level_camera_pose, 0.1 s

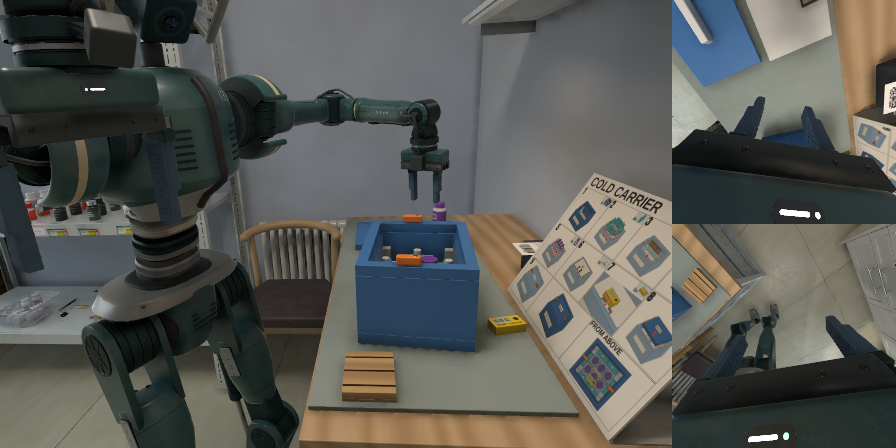R -191 96 316, 0 100 0, -49 0 -87, 110. L 216 265 1019, 4 100 4, 78 0 -63, 52. Base. Camera 445, -2 31 95, 100 5 0
R452524329500600500451500413110 L554566505504600504578500437052 B500500500

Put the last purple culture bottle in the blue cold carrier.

L560569519505600506578500438052
